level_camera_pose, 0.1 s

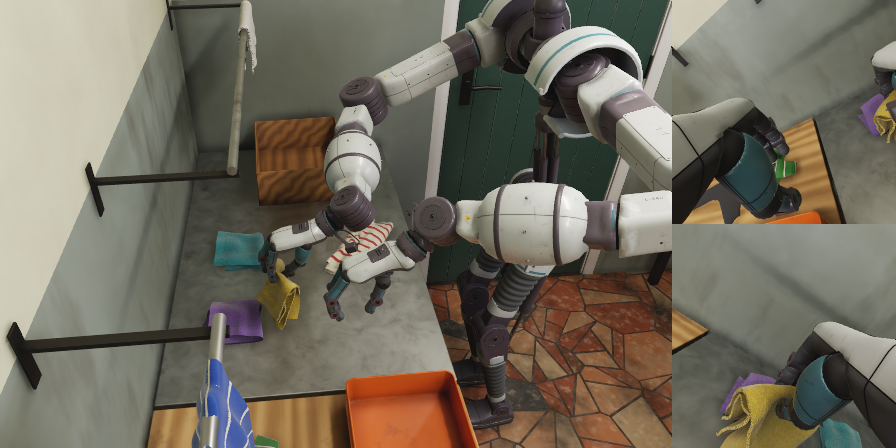R -149 945 1048, -34 94 -3, -93 -35 -9, 6, tips 15 42 153, 30 66 155, 6 70 156. L 31 842 838, -19 98 -7, 94 21 28, 50, tips 21 -23 153, 30 -93 155, 6 -93 155. Base. Camera 1913, 0 60 80, 100 1 0
R463736512466594497407465491006t500500500i500500500m500500500 L508711459481598493594521528050t500500500i500500500m500500500 B500500500

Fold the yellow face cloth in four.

R464738512459591496409459491000t508526491i498484493m501489495 L508710459480598493594521528050t500501500i500500499m500500499
